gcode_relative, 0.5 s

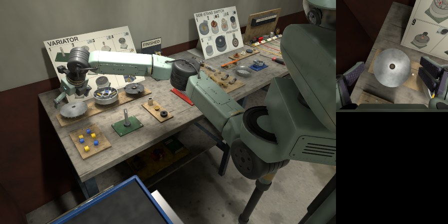R 929 -244 927, 48 -20 -85, -39 -92 0, 120. Base. Camera 405 413 1449, 13 -78 -62, -98 -18 2

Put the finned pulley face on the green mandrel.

G91 G1 X-0.7 Y-0.7 Z-41.9
